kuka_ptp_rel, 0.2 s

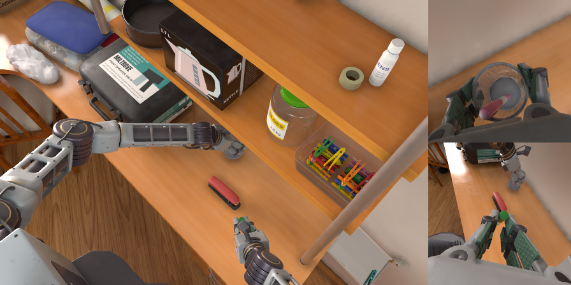R joints 96 42 -129 118 -146 21 -121, 502 -16 998, 36 59 -72, 82 -57 -6, 16. L joints 53 36 -79 63 -135 30 -148, 765 257 845, 62 -13 -77, -21 -98 -1, 79. Torso joints 503. Camera 224 -195 2095, 33 35 -87, 72 -70 -1

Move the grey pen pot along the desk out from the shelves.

R: PTP_REL {A1 -0.03, A2 0.04, A3 0.06, A4 0.10, A5 -0.08, A6 0.12, A7 0.04}
R: GRIP(8.8)
L: PTP_REL {A1 -1.89, A2 4.32, A3 0.51, A4 6.55, A5 -3.77, A6 0.87, A7 4.01}
L: GRIP(73.5)
